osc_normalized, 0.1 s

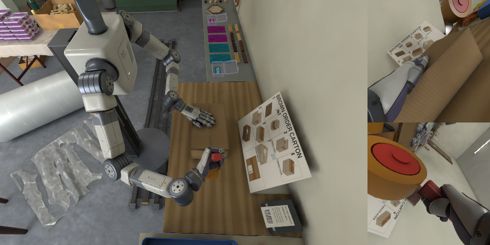R 567 -442 1092, 99 13 -2, -13 99 8, 0, tips 42 72 95, 19 31 80, 6 29 78, -8 25 76, -18 27 78. L 462 -150 858, 38 -19 -90, -81 40 -43, 30, tips 55 -104 74, 27 -144 97, 4 -154 101, -18 -145 97, -40 -123 85. Base. Camera 428 -713 1719, -5 56 -82, 100 2 -5

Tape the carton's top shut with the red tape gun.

[0.001, 0.000, 0.006, 0.000, 0.000, 0.000, 1.00, 0.000, 0.000, 0.000, 0.000, 0.000, 0.000, 0.000, 0.000, 0.000, 0.000, 0.000, 0.000, 0.000, 0.000, 0.000, 0.000, 0.000, 0.000, 0.000, 0.000, 0.000, 0.68, -0.009, -0.002, 0.001, 0.000, 0.000, 0.000, 0.000, 0.000, 0.000, 0.000, 0.000, 0.000, 0.000, 0.000, 0.000, 0.000, 0.000, 0.000]
